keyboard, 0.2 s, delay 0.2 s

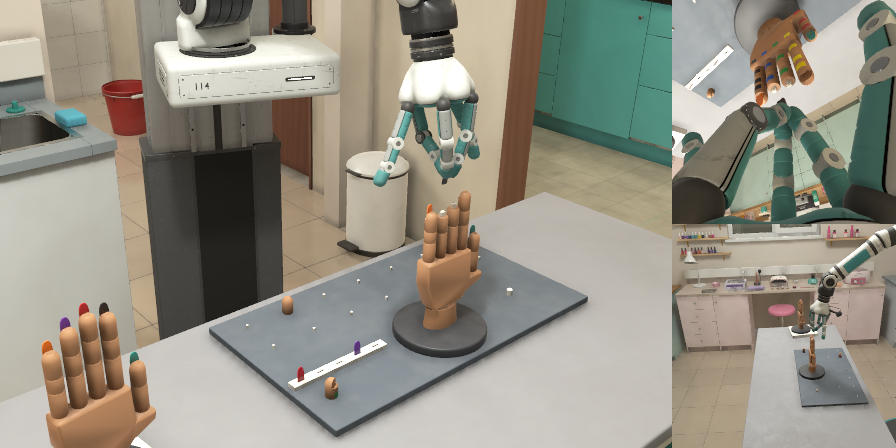R 156 405 1056, 15 97 -19, 60 -24 -76, 0, tips 0 -3 145, 89 -29 145, 4 7 150, -7 8 148, -95 -31 143. Base. Camera 685, 0 43 90, 100 -1 0

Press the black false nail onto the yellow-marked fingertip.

> d3 f1 w1 z27 thumb 0 -5 6 middle 2 4 6 ring -3 5 5
